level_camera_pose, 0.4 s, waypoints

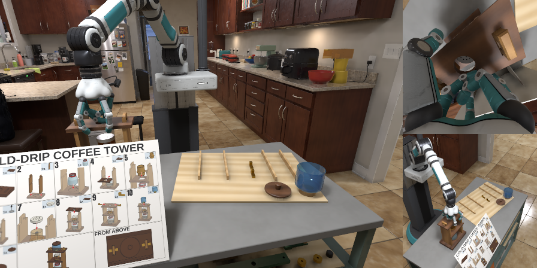R -328 242 702, 0 100 0, 18 0 -98, 109, tips 0 -83 146, -20 7 93, 30 43 147, -30 43 147, 10 3 128. Base. Camera 502, -1 37 93, 100 2 0
R418560426500600500518500402109t500500500i500500500m500500500r500500500l500500500 B500500500

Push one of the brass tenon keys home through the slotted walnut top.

R418559426500600500518500402106t500496500m498497500r501497500
